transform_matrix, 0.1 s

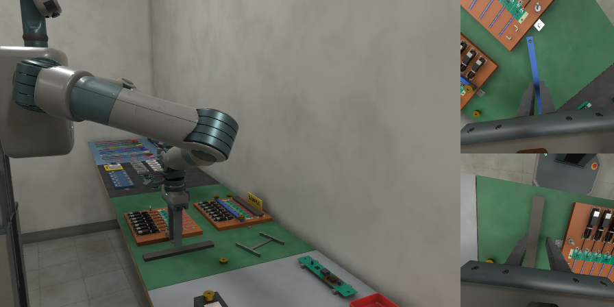R 407 -169 46, 0 0 -100, -6 100 0, 44. L 521 303 76, 0 0 -100, -82 58 0, 13. Base. Camera 152 -1203 565, 38 90 -22, 92 -39 1
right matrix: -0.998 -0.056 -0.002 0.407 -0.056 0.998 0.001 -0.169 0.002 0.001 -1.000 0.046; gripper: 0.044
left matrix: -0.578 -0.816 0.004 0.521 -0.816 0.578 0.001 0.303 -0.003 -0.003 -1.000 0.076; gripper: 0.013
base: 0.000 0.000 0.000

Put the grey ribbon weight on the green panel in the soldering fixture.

right matrix: -0.999 -0.055 0.000 0.411 -0.055 0.998 -0.002 -0.179 0.000 -0.002 -1.000 0.033
left matrix: -0.217 -0.976 -0.006 0.466 -0.976 0.217 0.000 0.305 0.001 0.006 -1.000 0.075; gripper: 0.000
